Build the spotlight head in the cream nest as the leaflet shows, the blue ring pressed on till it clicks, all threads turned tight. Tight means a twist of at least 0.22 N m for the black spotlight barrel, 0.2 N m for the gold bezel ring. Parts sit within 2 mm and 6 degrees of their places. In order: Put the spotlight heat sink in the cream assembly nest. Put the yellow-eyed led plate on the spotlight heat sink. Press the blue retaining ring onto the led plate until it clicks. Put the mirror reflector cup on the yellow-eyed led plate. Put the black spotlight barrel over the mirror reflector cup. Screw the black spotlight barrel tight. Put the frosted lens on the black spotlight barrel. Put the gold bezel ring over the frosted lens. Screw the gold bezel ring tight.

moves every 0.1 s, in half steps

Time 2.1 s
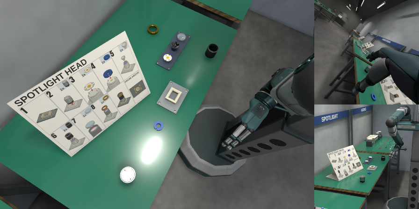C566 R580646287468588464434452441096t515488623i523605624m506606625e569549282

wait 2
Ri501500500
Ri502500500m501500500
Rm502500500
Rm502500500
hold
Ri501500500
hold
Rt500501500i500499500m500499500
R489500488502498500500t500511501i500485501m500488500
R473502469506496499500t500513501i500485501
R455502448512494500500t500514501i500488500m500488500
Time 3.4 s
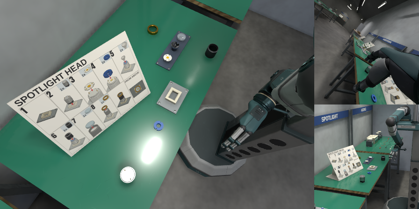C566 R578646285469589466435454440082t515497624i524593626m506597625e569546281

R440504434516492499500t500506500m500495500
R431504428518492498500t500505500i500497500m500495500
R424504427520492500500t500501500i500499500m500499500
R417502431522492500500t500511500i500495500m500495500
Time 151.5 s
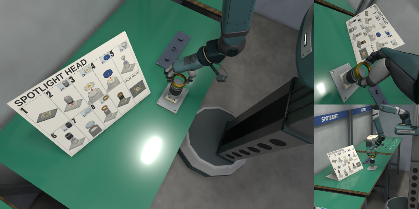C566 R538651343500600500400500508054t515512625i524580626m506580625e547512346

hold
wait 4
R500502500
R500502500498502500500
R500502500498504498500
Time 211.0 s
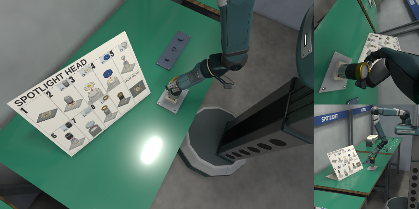C566 R538658342477590538414500449063t515508624i524585625m507585625e543525340

R500500500
R500500500500500500500
hold
Rt500505500i500495500m500495500
hold
R500498500498502500500t500501500i500495500m500495500
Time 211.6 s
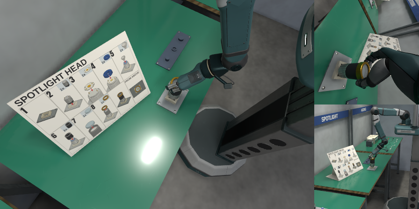C566 R538658342477589539414500448057t515510624i524582625m507582625e543526340

Rt500499500i500495500m500495500
R500500500498502498500t500499500i500495500m499500500
Rt500501500i501500500m499500500
Rt501510500i500498500m500497500
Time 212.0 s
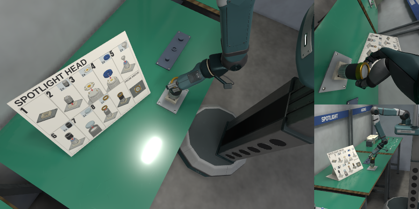C566 R538658342478590538414500449057t515508624i524579625m506580625e543525340

R500500502498502500500t501518498i499494499m500492498
R500500502496504499500t501523497i499490498m500490497
R498498502489512494500t501521497i499489498
R496498503480524490500t502522497i499488499m500488498
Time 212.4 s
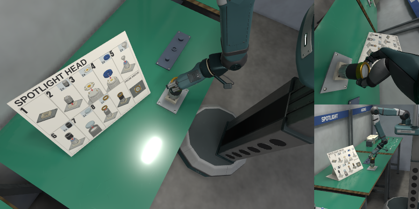C566 R538658342479591537413500451053t515511624i524578625m506579625e544524340

R495496505471538487500
R495496507465548489500
R495498507467546490500
R497498507474536493500
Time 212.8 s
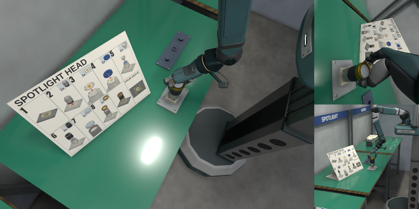C566 R537658343496598518402500481052t513511624i524577626m507579625e544520343

R499498504485522497500
Rt506523497
hold
hold
Rt508523497
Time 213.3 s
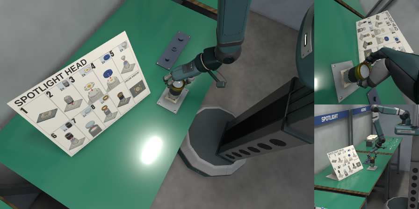C566 R537658342499599512400500490052t512511624i524577626m507579625e545519344

R501500504
R501498506
hold
hold
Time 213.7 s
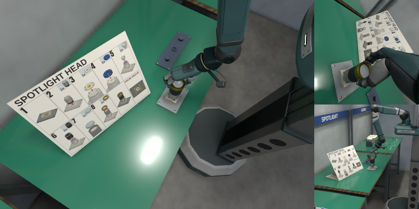C566 R537658343499599512400500490052t514511624i525577626m507579625e545519344

hold
R501500506492514500500t508523497i498489498
R502500508484528499500
R502498508477534498500
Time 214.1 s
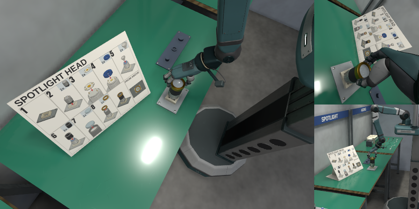C566 R537658343499600506400499499052t514511624i525577626m507579625e545519345

R502498508480532500500
R502500508488520500500
hold
R501498504
Rt509523497m499488498
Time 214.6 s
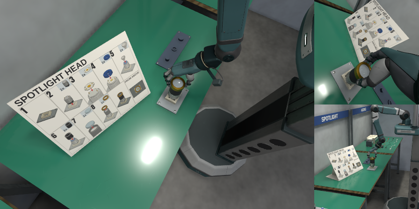C566 R537658343500600497401500512052t514511624i525577626m507579625e545519347

R501500504498504500500
R501500506490516502500
R502498508482528504500
R504500509478532504500
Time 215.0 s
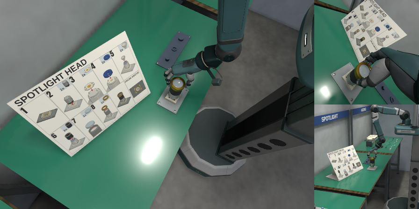C566 R537658343498600491402500521052t514511624i525577626m506579625e545520347

R504500509481530506500
R502500510487522505500t512523496
R502500510
hold
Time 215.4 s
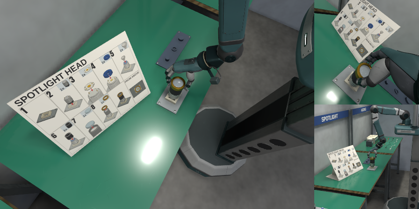C566 R537658343493598482406500534051t516512624i525576626m506579626e544522349

hold
R504500507492512502500t505522497i497490498
R504500507487520505500
R504500509485524505500
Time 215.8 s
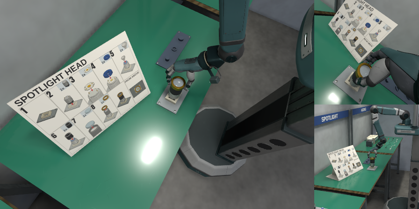C566 R538657343491598480408499539051t517512624i525576626m506579626e544523349

R504502509485522505500
R504502507491516504500
hold
hold
